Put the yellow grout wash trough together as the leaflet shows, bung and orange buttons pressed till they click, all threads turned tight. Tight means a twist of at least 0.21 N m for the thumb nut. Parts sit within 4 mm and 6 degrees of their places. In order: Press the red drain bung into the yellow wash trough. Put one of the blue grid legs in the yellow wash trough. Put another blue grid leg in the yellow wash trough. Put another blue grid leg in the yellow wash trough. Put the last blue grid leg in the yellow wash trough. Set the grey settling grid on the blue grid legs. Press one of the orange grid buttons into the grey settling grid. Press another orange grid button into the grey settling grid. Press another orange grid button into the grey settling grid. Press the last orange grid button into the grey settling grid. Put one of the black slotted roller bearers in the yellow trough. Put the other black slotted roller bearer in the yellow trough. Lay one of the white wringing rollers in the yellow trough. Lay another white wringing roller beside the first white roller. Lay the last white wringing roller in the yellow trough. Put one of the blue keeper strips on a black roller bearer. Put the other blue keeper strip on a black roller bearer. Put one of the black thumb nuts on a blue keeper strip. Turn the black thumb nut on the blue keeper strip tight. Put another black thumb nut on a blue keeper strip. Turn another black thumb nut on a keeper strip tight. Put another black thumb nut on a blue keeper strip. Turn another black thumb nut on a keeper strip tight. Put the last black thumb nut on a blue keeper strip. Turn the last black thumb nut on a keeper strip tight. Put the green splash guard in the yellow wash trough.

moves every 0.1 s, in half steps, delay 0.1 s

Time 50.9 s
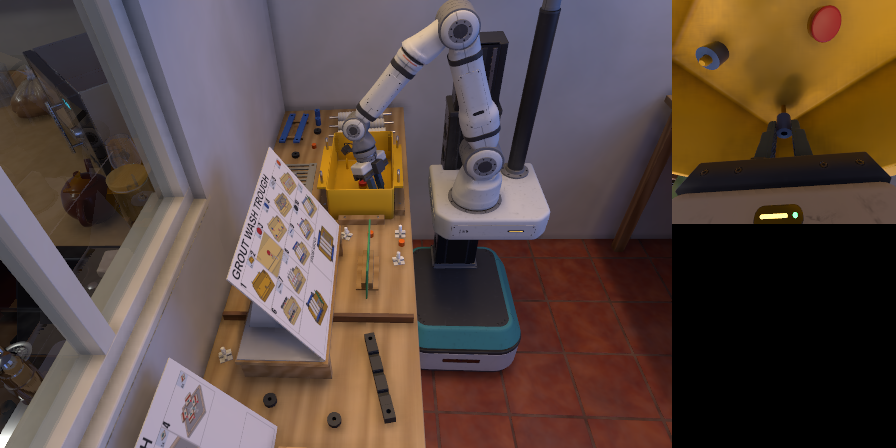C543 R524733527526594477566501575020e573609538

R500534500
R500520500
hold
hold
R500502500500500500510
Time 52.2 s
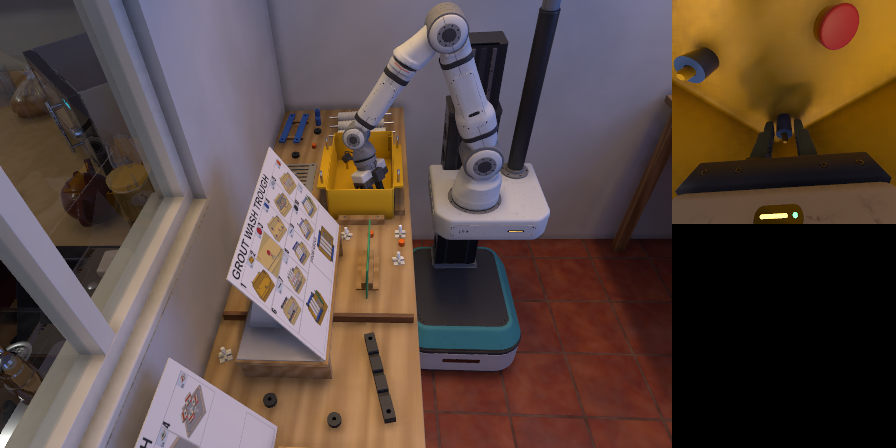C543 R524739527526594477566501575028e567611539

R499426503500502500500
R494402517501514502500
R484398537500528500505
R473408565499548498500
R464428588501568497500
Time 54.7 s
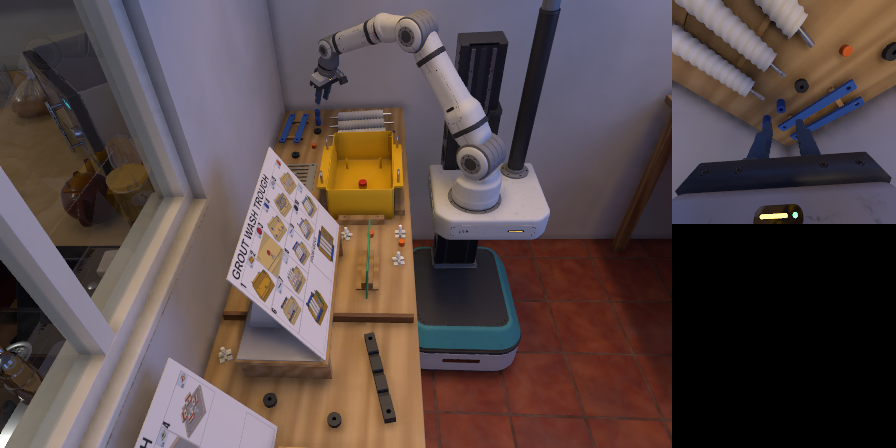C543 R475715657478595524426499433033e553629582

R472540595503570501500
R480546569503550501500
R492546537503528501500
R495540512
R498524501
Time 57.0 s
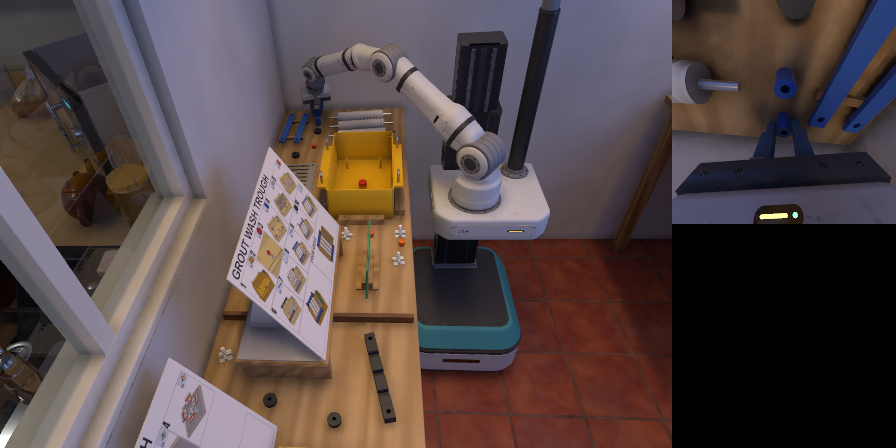C543 R469740679494594533402500481020e537656598

hold
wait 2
R502462499
R502422496500502500500
R506390487500504500500
R512382477500508500500
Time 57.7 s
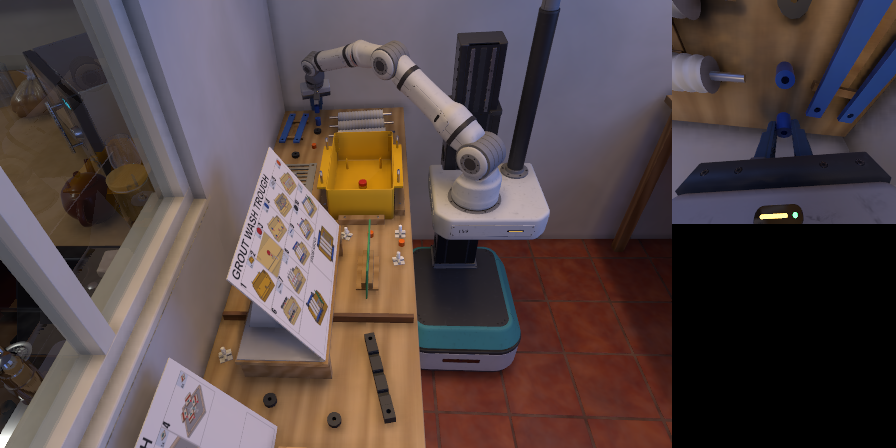C543 R469732679494594533402500481020e538653597

R524382458502514499500
R538394438502522499500
R550422415500530500500
R561448397500536500500
R567474389499538498500
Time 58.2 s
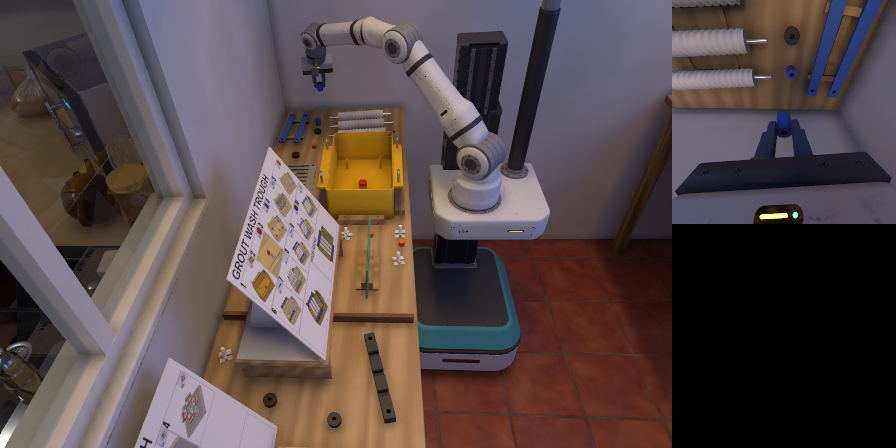C543 R479703663500594535400499501020e550630580

R569492383499540498500
R569500383499542498500
R569500383499542498500
R569502383497540499500
R568502382500540500500
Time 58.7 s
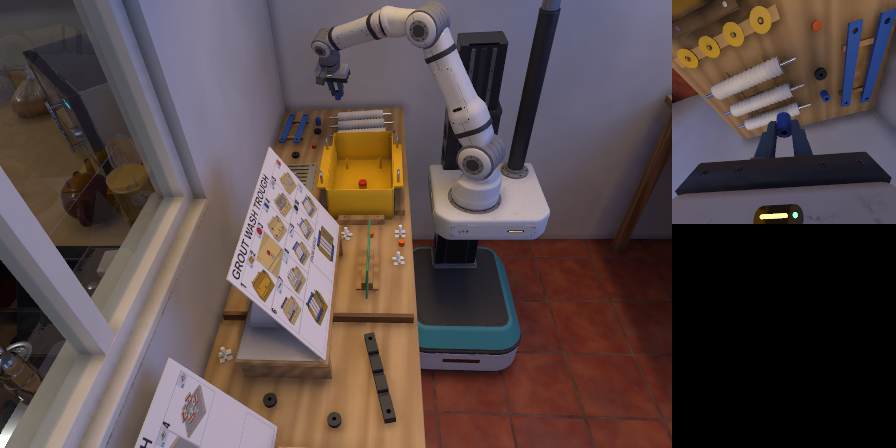C543 R495701635511594533406500534020e561617565

R569502381500542500500
R569502381499542498500
R569506383497540499500
R566512383497540499500
R563532387500538500500
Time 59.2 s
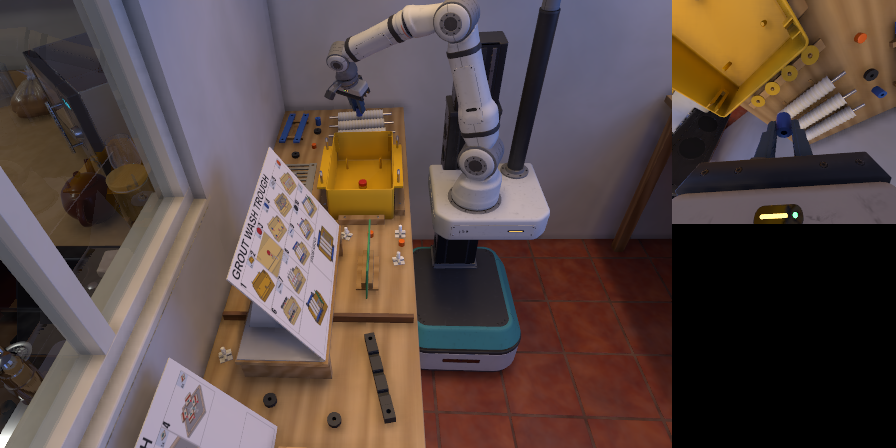C543 R513701604522594526424499565020e577609549

R556554398500536500500
R542578425497526499500
R527590454497516499500
R513580479
R504556491500504500500
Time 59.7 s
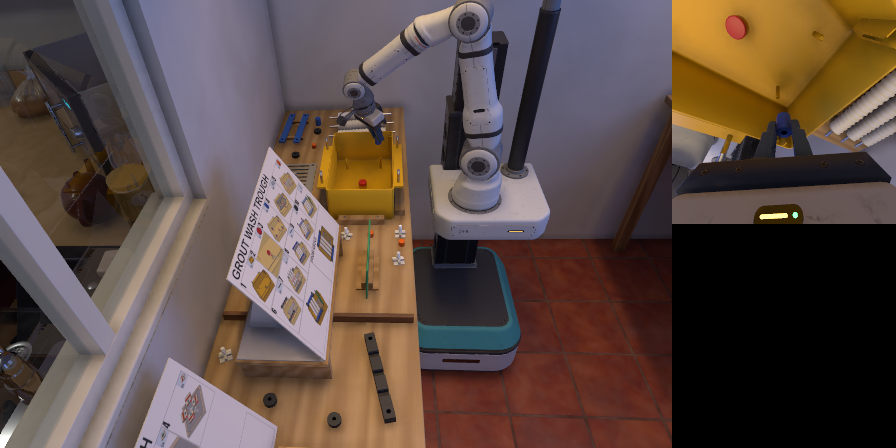C543 R527717581529594519445500583020e581608544

R501530497
hold
hold
hold
hold
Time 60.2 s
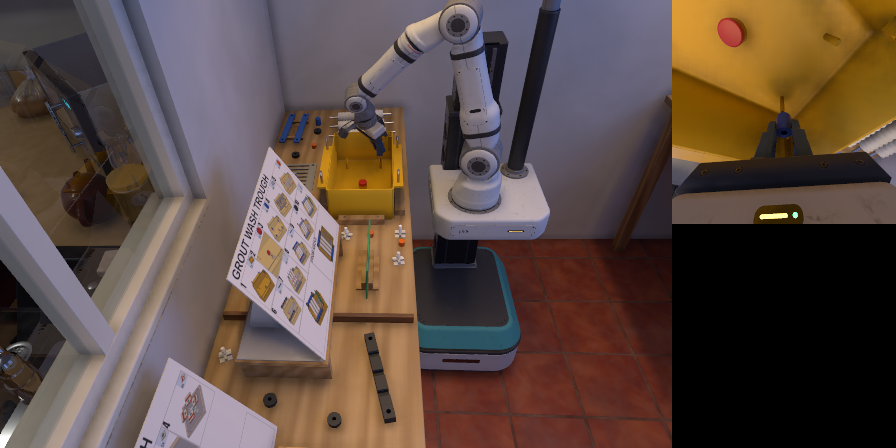C543 R527725580529594519446500584020e577609545

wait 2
R500508500498500501500
R502516499
R503520501499500503500
R502518499
R500514500
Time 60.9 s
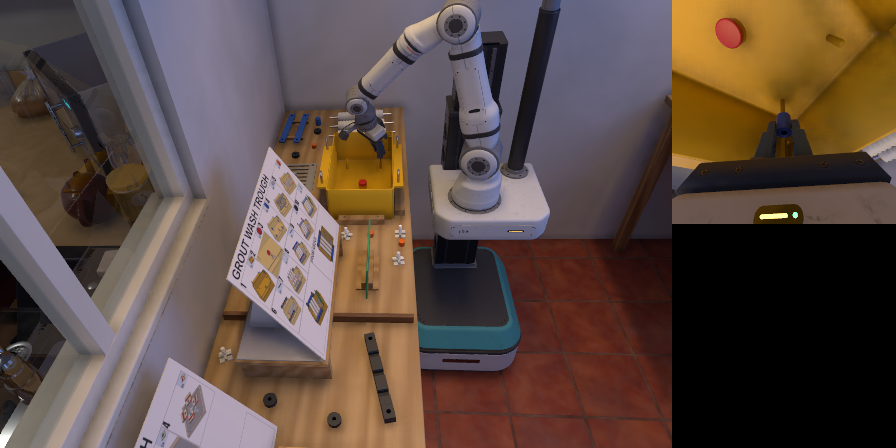C543 R527728580528594518446500584020e575609546

R500512500
R500508500
hold
hold
R500520500
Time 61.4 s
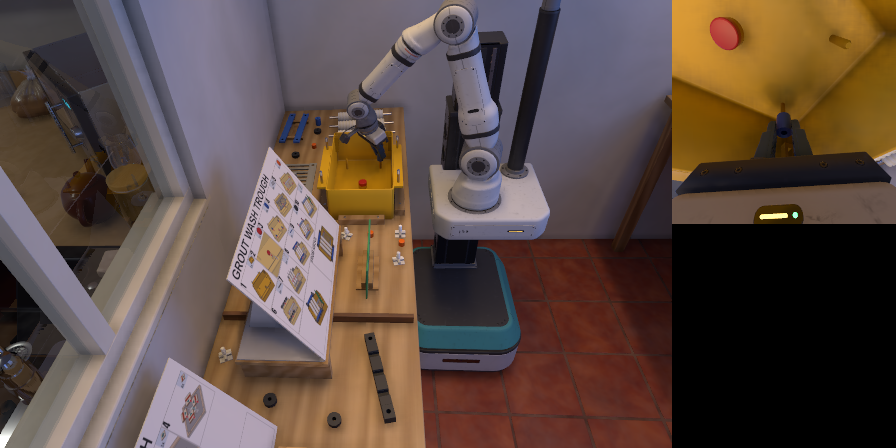C543 R528730580528594518446500584020e574609547

R500540500
R497542499
R497534499
R500518500
R500506500
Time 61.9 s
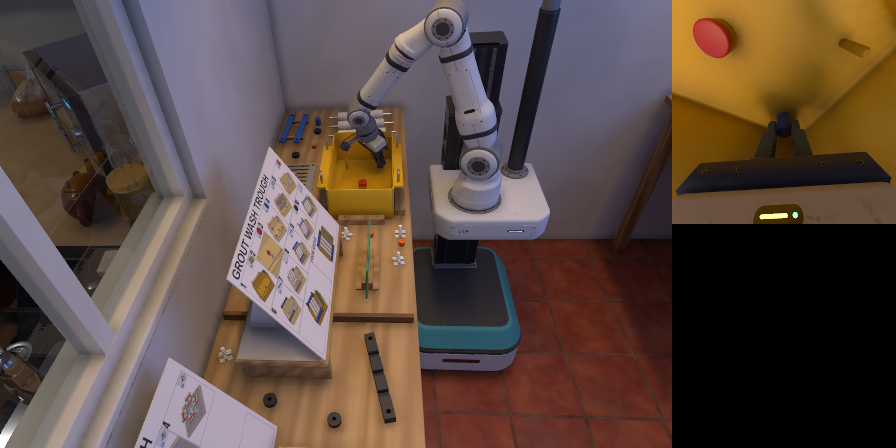C543 R528738580528594518446500584020e568612549

hold
hold
R500502500500500500510
R500502500500500500508
hold
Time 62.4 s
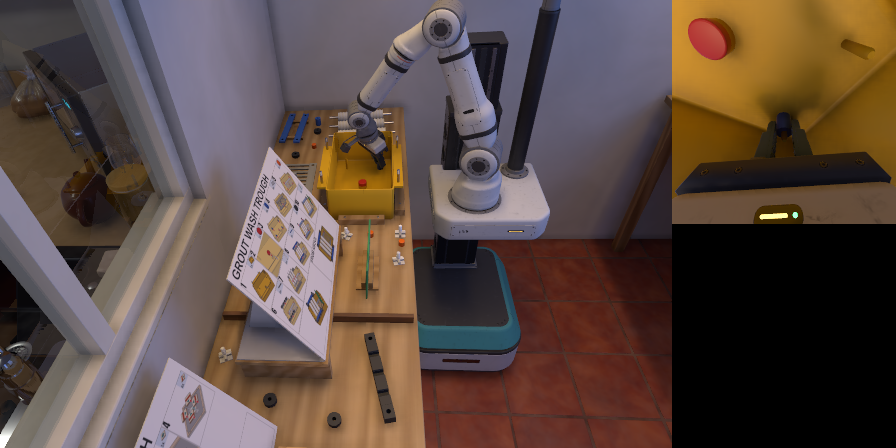C543 R527739580528594518446500584028e567612549

hold
hold
hold
R500462500
R498424501
R497394506500496500500
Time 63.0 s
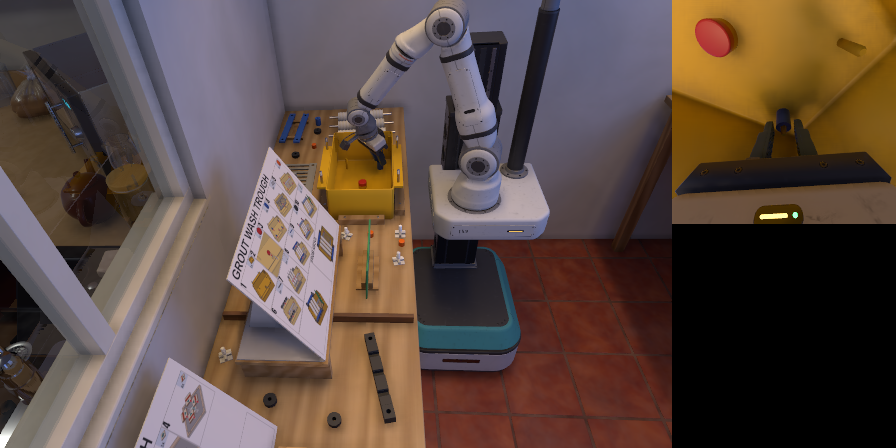C543 R527731580527594518446500584028e573610547

R490386518499490498505
R475390540500480500500
R458410564500470500500
R442446587499458498500
R432482605501450497500
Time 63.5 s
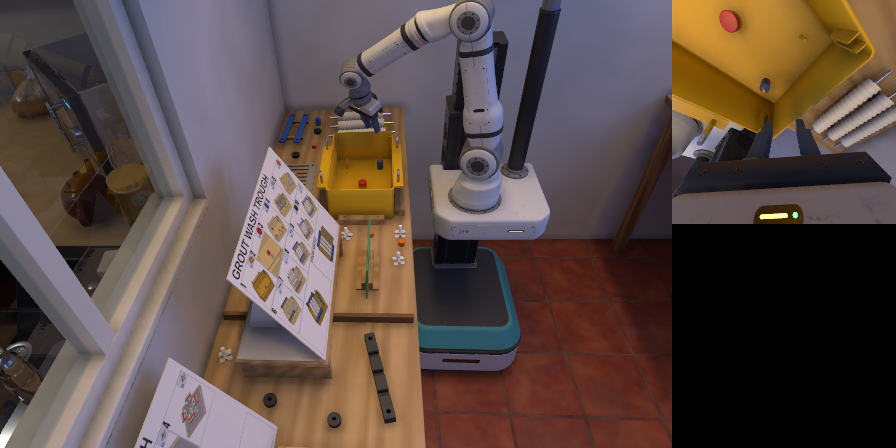C543 R519707593523595523428500570033e581608546

R426508611502446499500
R426522611502446499500
R426526611500446500500
R426528611501444502500
R425528609501444502500
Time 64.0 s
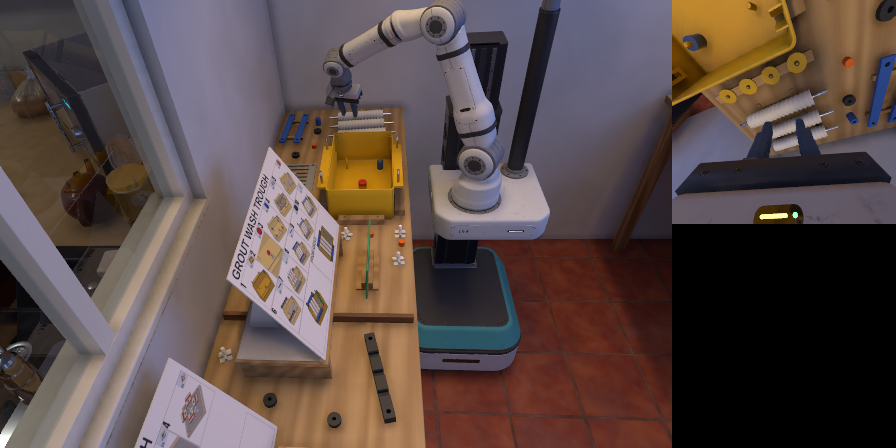C543 R501710619511595531405501532033e568613556

R424528607503444501500
R425528609503444501500
R426528608501446502500
R427530605501446502500
R428532598501448502500
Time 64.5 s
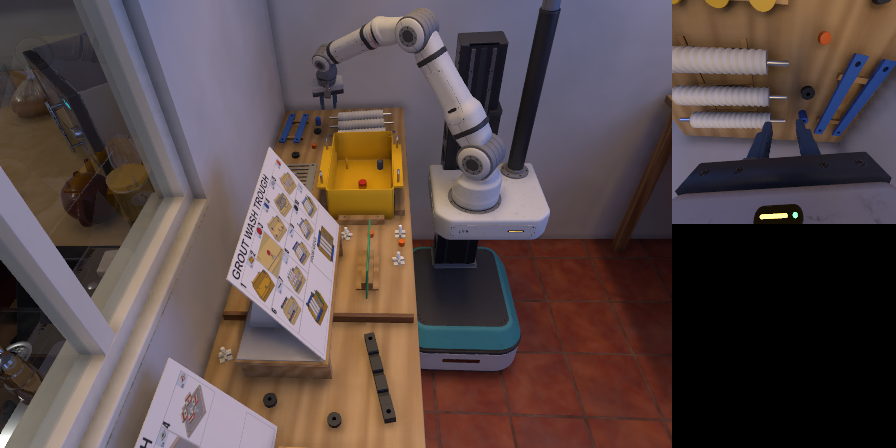C543 R481717647494594533401500483033e554624573

R442534580501458502500
R460534558501470502500
R478536529501484502500
R492536510
R498522501
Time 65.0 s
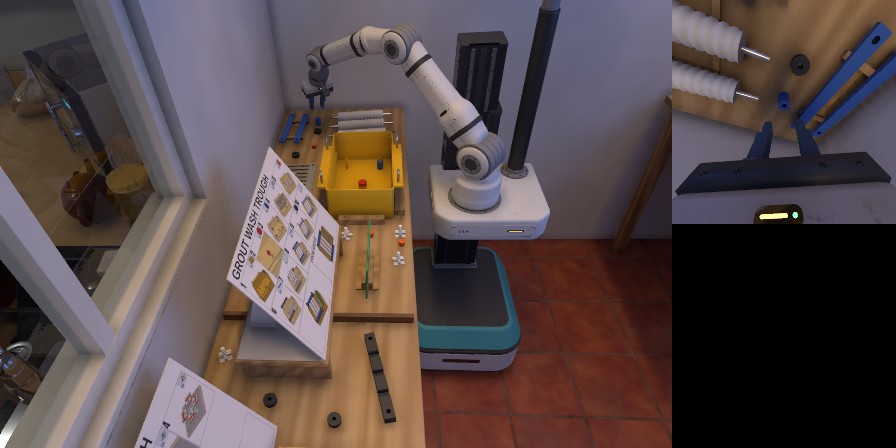C543 R470726663485594530410500456033e545638587

R500508500
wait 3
R500500500
hold
hold
R499530498
R498558497502500499500
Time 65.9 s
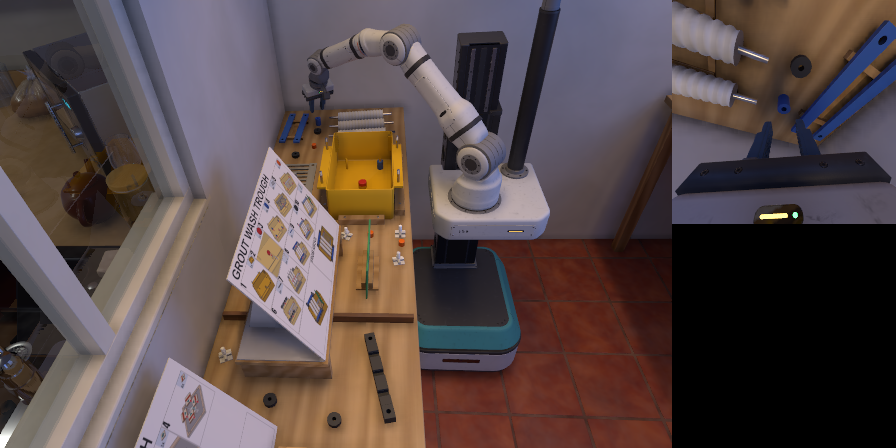C543 R470728663485594530410499456033e544639587

R498562497
R501544497
R502524499
hold
hold
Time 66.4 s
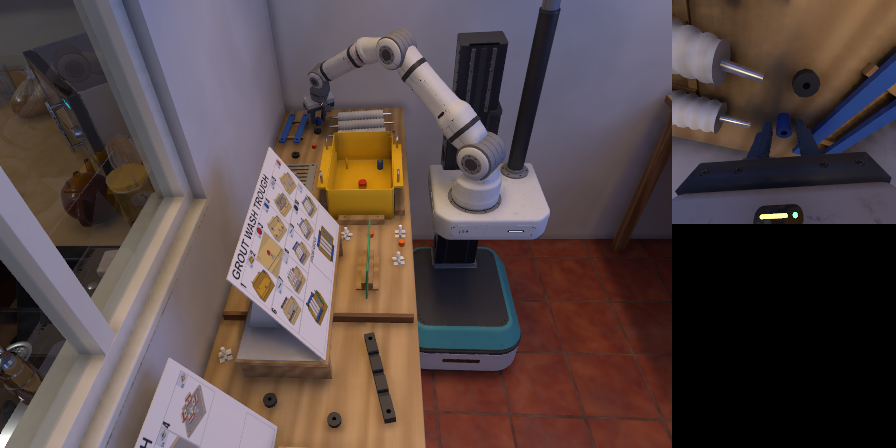C543 R470740663485594531410500456033e541643589

R500498500500500500467
hold
hold
R500500500
hold
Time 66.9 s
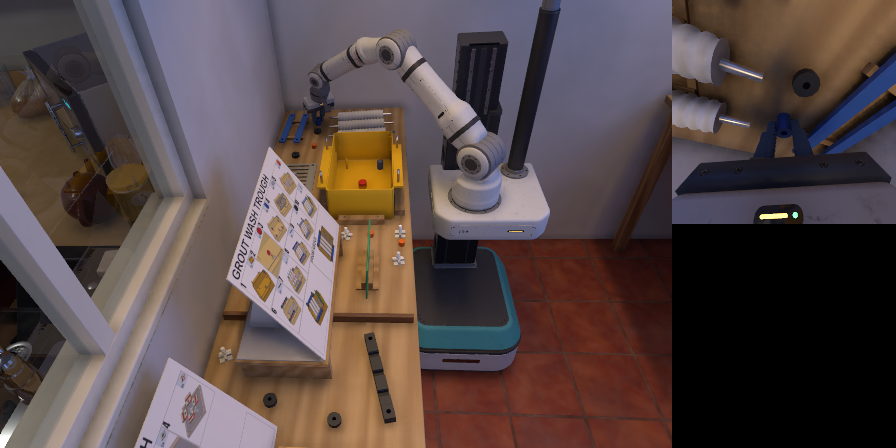C543 R470740663485594531410500456021e541643589

hold
R501464497
R501424495
R506392483500498500500
R511388468499494498500
R520396440499490498500
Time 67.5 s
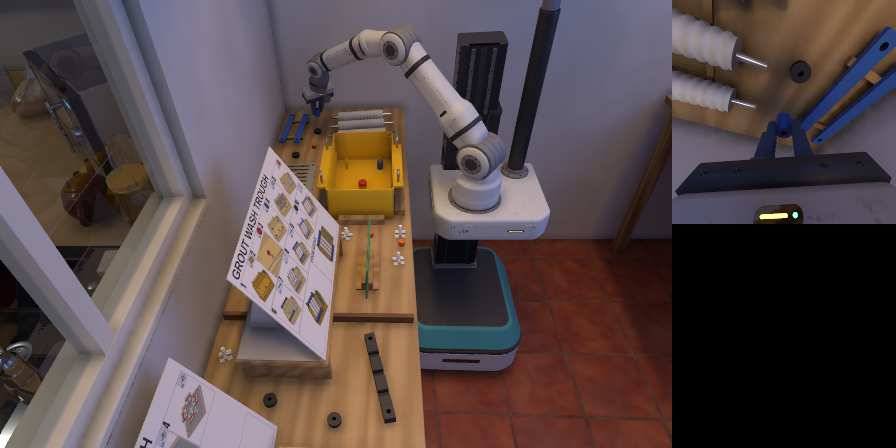C543 R470727661485594531410500456020e545637586

R528416414500488500500
R535446394500486500500
R540470382499484498500
R541484376497482499500
R543488375497482499500
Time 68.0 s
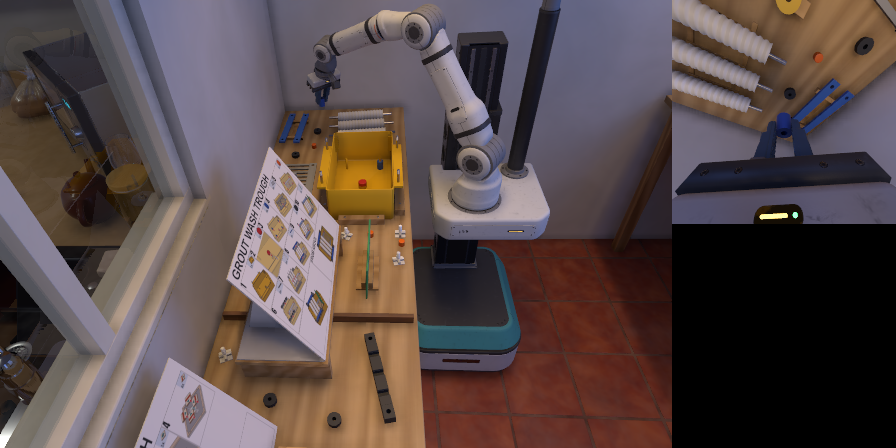C543 R478707638481594530416501445020e559619568

R543488375499482498500
R541488376500482500500
R541490376498482501500
R541498376497482499500
R537520386499484498500
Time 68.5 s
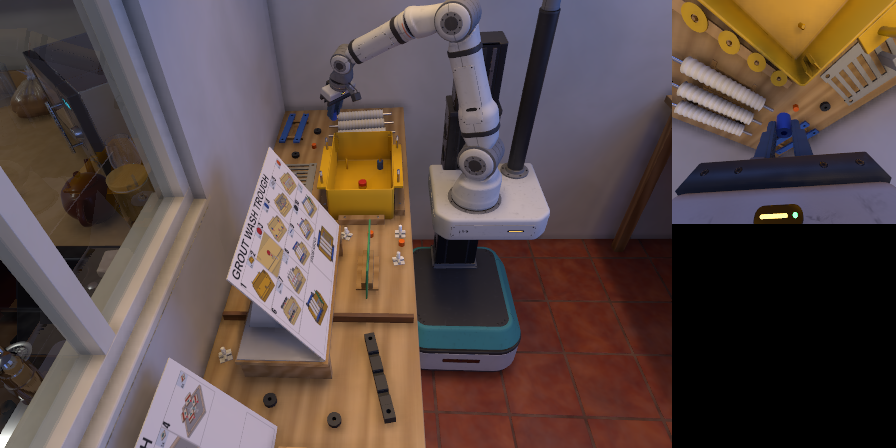C543 R490704605476594526426500432020e578609549

R534546399499486498500
R523574429497488499500
R512590458
R505580481500498500500
R501556495
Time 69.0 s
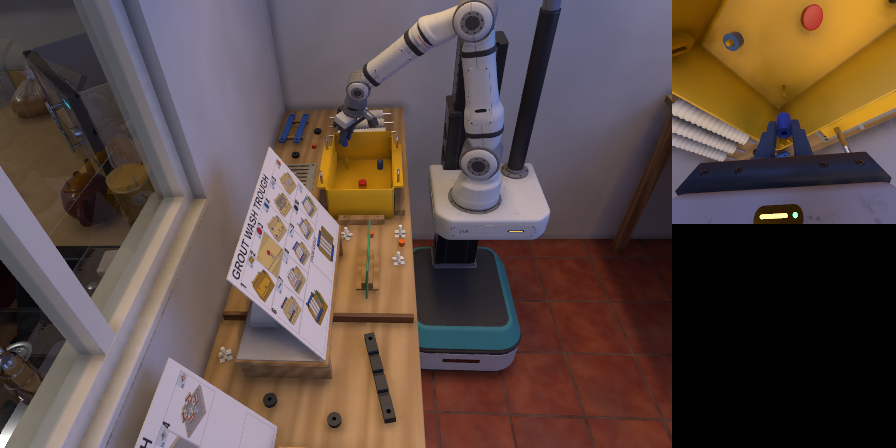C543 R497718582474594523434500424020e583607543

R502528499
R500510500
hold
hold
hold
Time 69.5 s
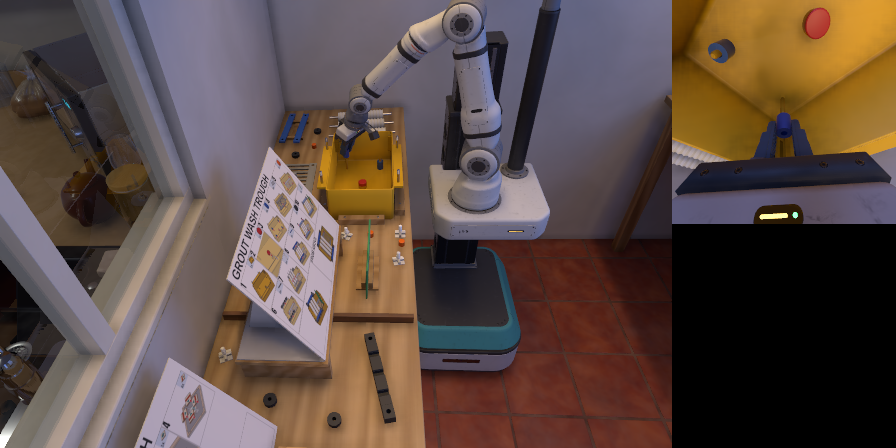C543 R498725581474594523435500424020e579608545

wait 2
R500510500
R497520499497500499500
R497522499
R500518500
R502512499
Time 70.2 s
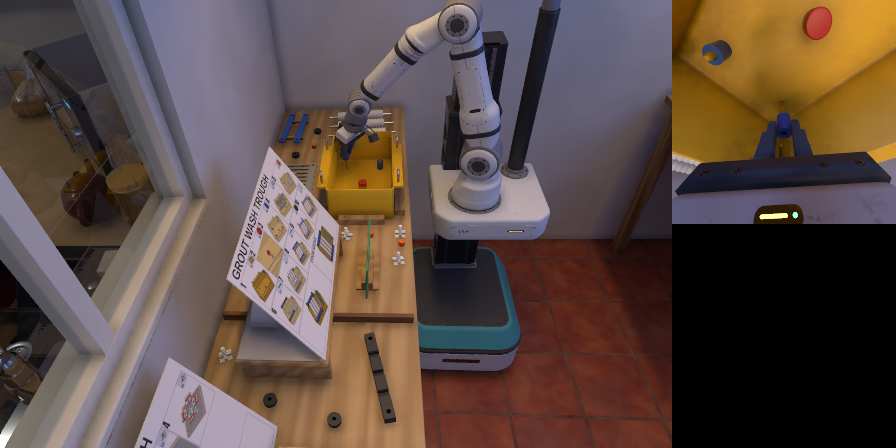C543 R497728581474594522435500424020e576609546

hold
hold
R502496499
R502482499
R500480500
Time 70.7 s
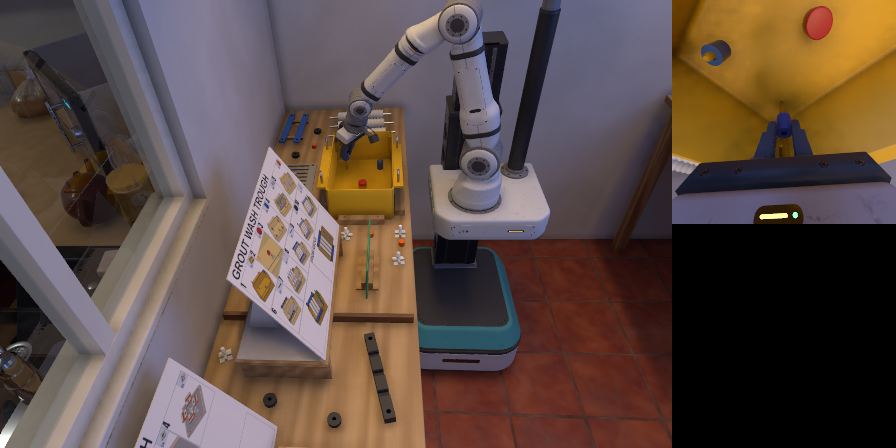C543 R498728581474594522435500424020e577609546

R500490500
hold
hold
hold
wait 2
R500508500503500501500
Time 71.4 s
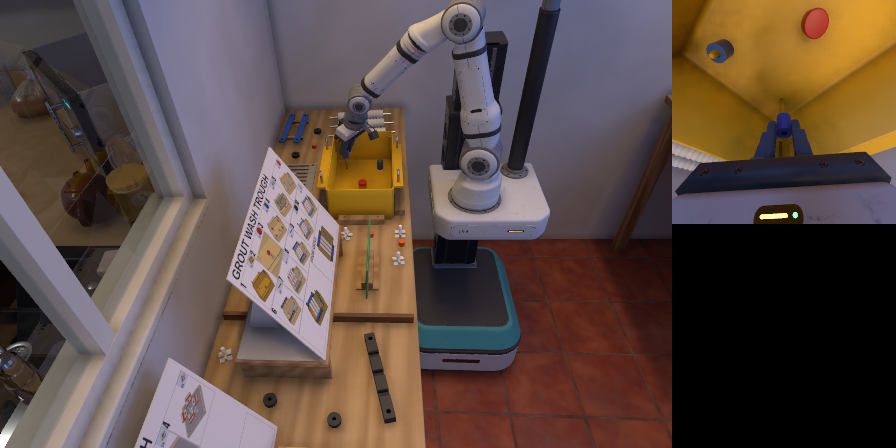C543 R497726581474594522435500424020e578608545

R500518500504500502500
R500522500
R500518500
hold
hold
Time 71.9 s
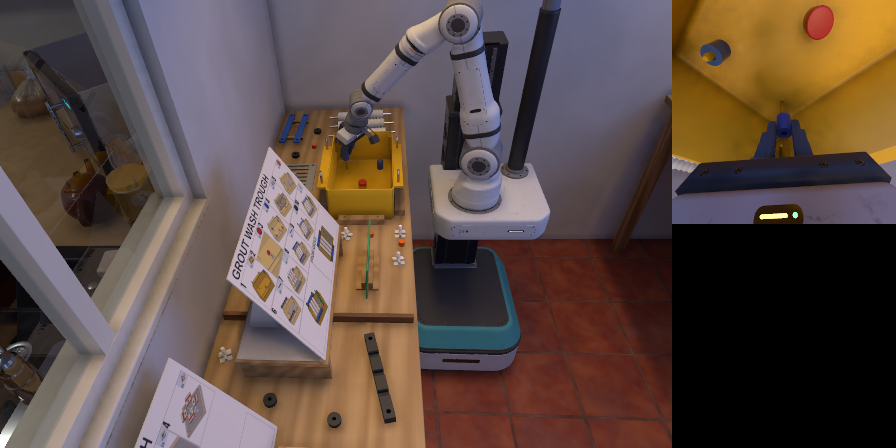C543 R497728581473593524435500424020e577609546

R500496500
R500482500
R500480500
R500490500
hold
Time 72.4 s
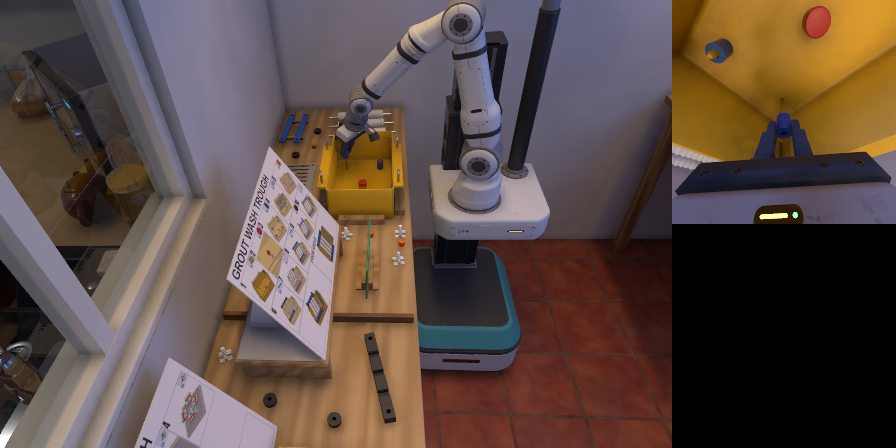C543 R498726581473594523435500424020e579608545

hold
hold
hold
hold
R501510502
R501518502498500501500
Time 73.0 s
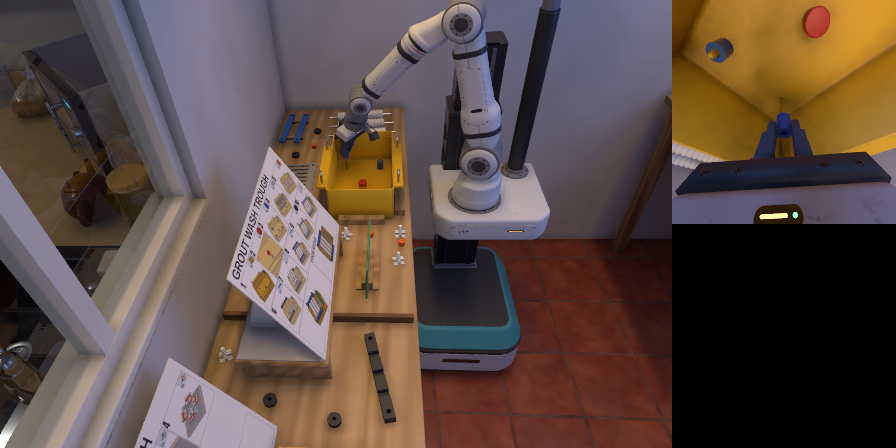C543 R497726581473594523435500424020e578608545

R501520502
R501516502
R500510500
hold
hold
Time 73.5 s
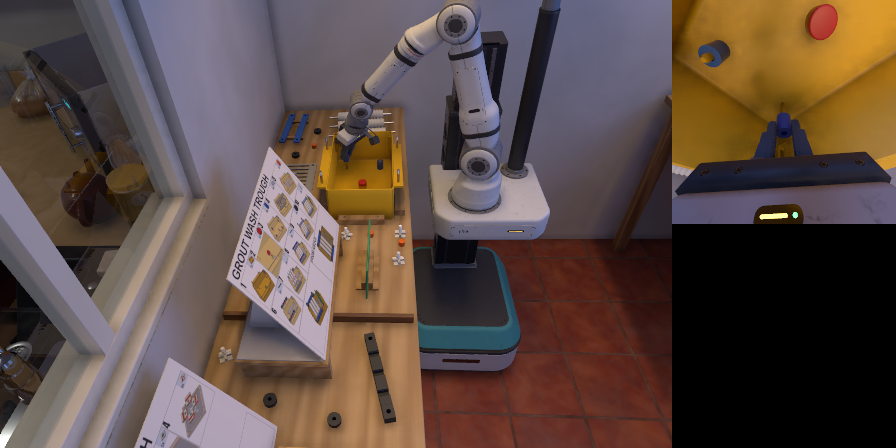C543 R498730582473594523435499424020e576609546

R500520500
R500538500
R498544501
R500534500
R500520500
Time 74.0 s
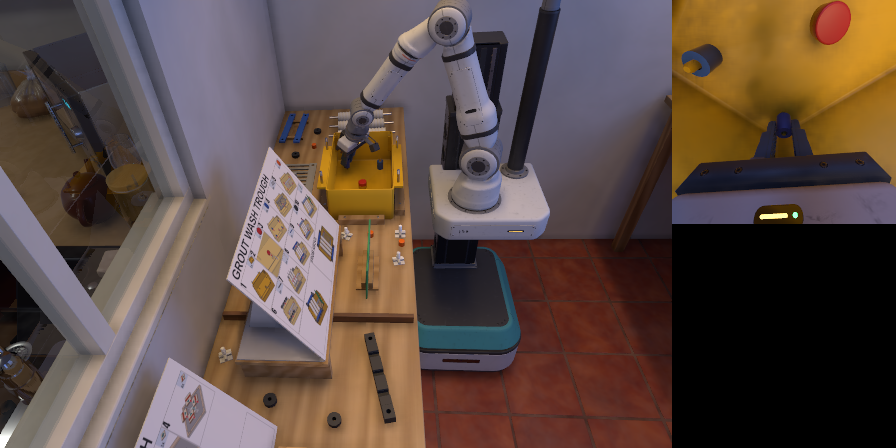C543 R498737582473594522435499424020e571611548

hold
hold
R500500500500500500510
R500500500500500500508
hold
hold
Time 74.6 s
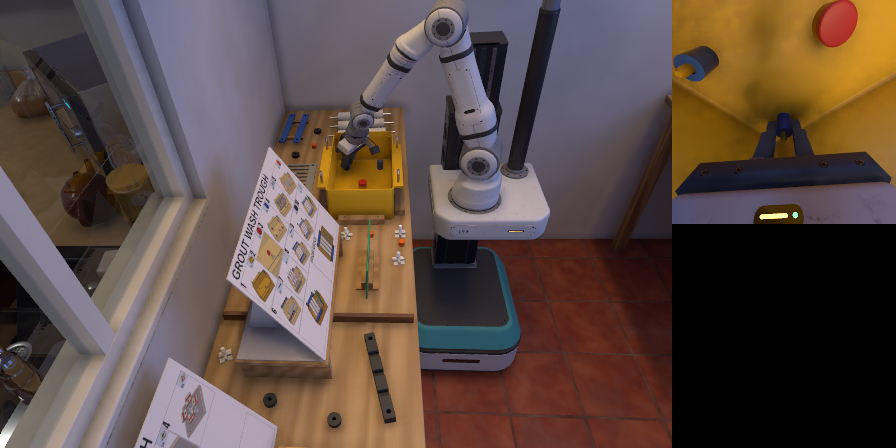C543 R498739582473594522435499424028e569611549

hold
hold
R500464500
R499428498
R497398499500498500500
R489388504499496498500
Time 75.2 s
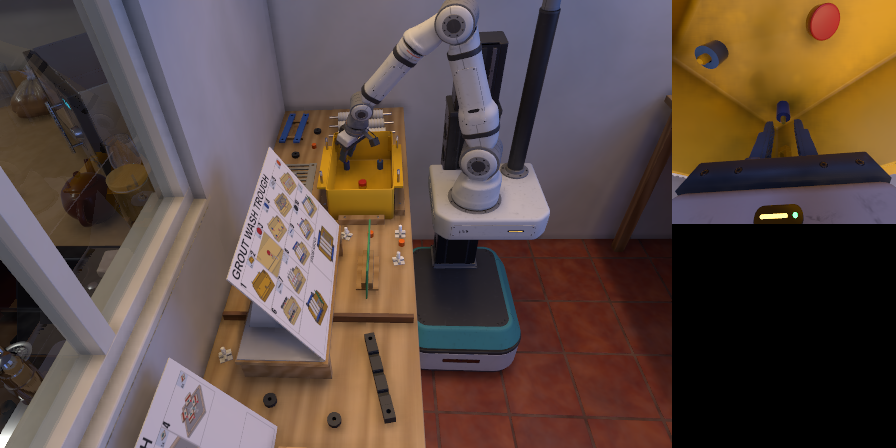C543 R498729582473594523435499424028e575609547

R474388511496492498500
R457404518494486494500
R434442529494480490500
R414480534492474486500
R398512527490468483500
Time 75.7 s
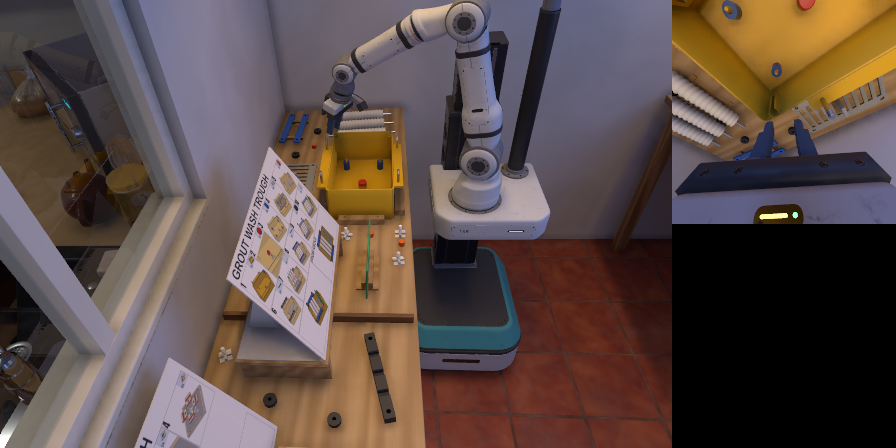C543 R486705587476596516445500417028e581608545

R392528510490462483500
R401534472492460482500
R414532437493462481500
R428530412496464481500
R442532409497468483500
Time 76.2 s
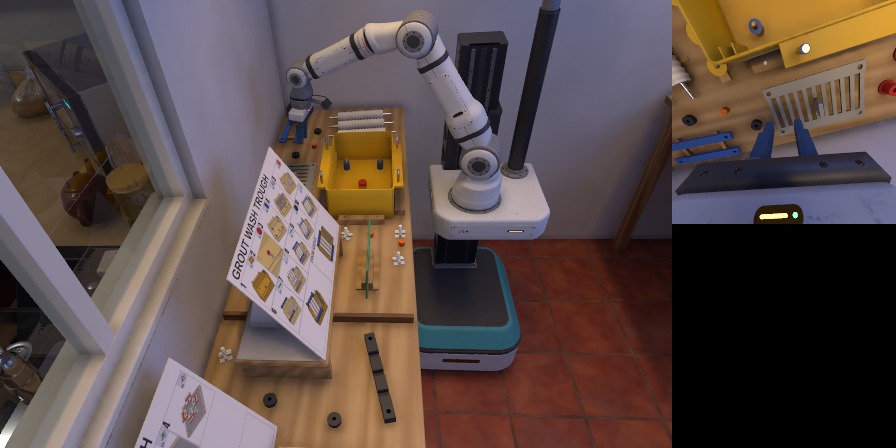C543 R460713580491600502476500403028e551620554

R457532423497476488500
R470532445498484492500
R485534474500492496500
R495532491
R500522500
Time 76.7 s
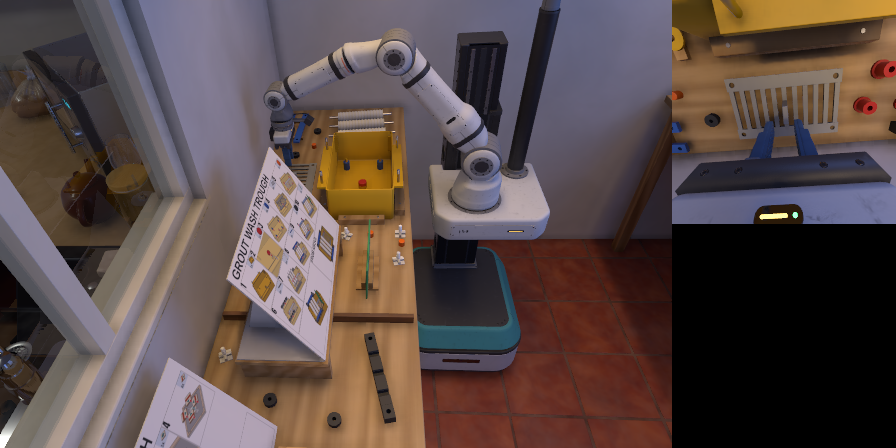C543 R452722565500600500493500400028e537628549

hold
hold
hold
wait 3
R498526497500498500500
R497550495
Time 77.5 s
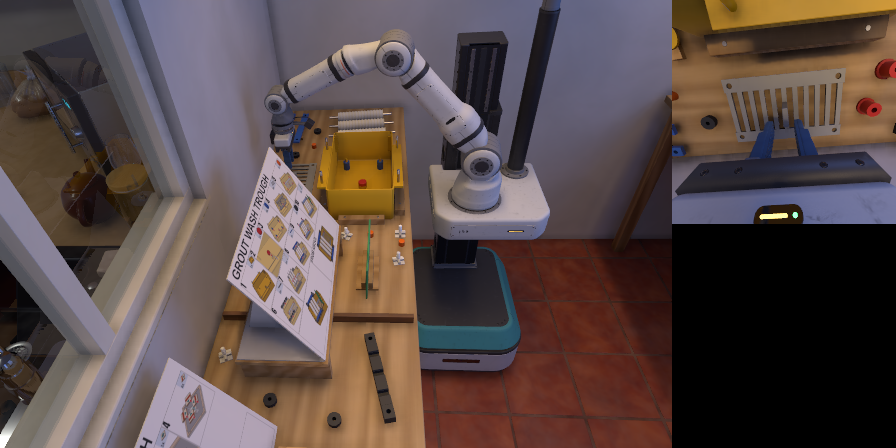C543 R452724565500600500493500400028e537629549

R498556497
R499546498
R500538500
R500534500
R500518500
